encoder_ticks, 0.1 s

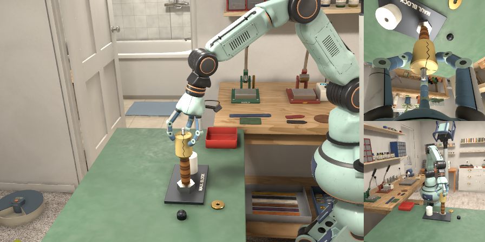R joints -38 23 91 -7 44 -54, 469 354 204, 24 16 -96, -10 98 14, 53, tips 0 -36 146, 30 17 147, -28 16 147. Torso joints 285. Base. Camera 51 1406 765, 34 -85 -41, -94 -35 -5
1621,2310,3079,1966,2549,1436,53,0,-36,146,30,17,147,-28,16,147,285,0,0,2048

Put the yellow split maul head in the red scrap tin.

1620,2302,3071,1967,2564,1435,36,0,-25,144,17,10,143,-16,9,143,285,0,0,2048
